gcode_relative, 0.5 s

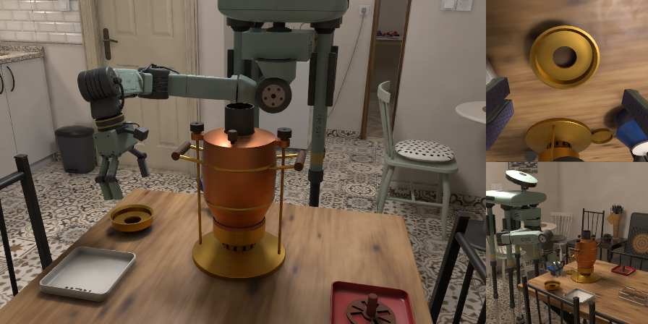R 683 -254 106, -1 22 -98, -99 11 3, 120. Base. Camera 1523 215 522, -91 -22 -35, -23 97 1

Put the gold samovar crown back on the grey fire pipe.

G91 G1 X0.1 Y-0.8 Z-13.1 A0.3 B-1.4 C5.6 S119.5
